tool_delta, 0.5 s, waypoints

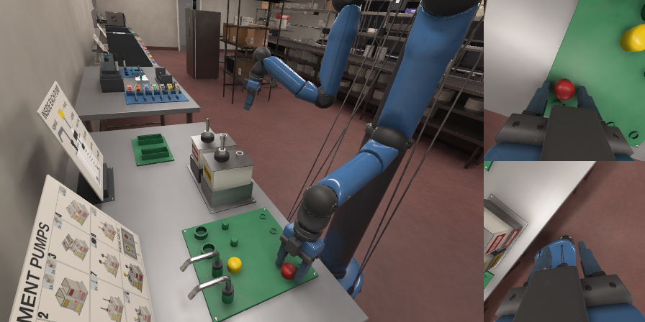R 64 365 1117, -16 99 4, 21 -1 98, 54. L 181 572 403, -15 98 -13, -64 0 77, 55. Base. Camera 589, 5 52 85, 100 -9 0

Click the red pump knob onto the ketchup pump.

R500499500500500500500 L500500500500500500445 B500500500
